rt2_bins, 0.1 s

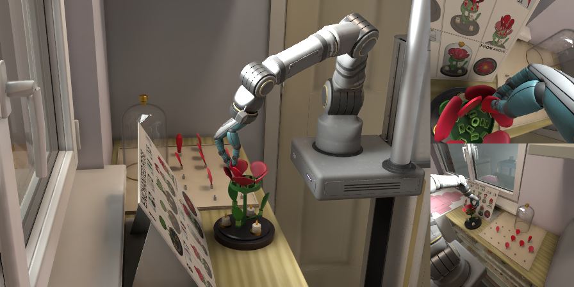R 423 272 187, -20 16 -97, 72 -64 -26, 0, tips 13 34 104, 17 43 105, 4 45 105. Base. Camera 625 1455 711, -13 -92 -37, -99 13 1

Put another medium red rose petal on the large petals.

0 128 128 129 128 128 128 255 128 123 129 128 132 129 128 130 128 128 128 128
